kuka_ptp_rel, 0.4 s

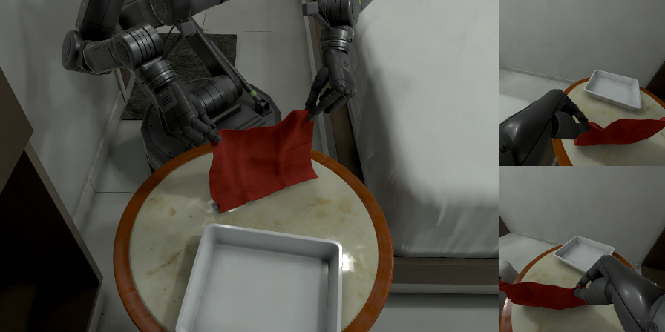R joints -2 27 24 133 36 -70 53, 450 -339 695, 36 48 -80, 79 -61 -1, 0, tips 14 40 125, 17 53 126, 6 45 63, -10 43 56, -22 42 51. L joints 72 13 -73 93 37 -52 79, 542 -151 696, -13 -59 -80, -98 21 1, 0, tips 15 -38 126, 17 -51 125, 6 -45 63, -10 -43 56, -22 -41 51. Torso joints 122. Camera 931 -711 1274, -48 47 -74, 69 72 0

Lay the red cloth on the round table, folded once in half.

R: PTP_REL {A1 -7.53, A2 -4.75, A3 -0.64, A4 -0.32, A5 -1.33, A6 7.32, A7 -3.94}
L: PTP_REL {A1 -4.88, A2 2.84, A3 -1.92, A4 2.64, A5 -3.81, A6 2.36, A7 0.98}
L: GRIP(0.1)
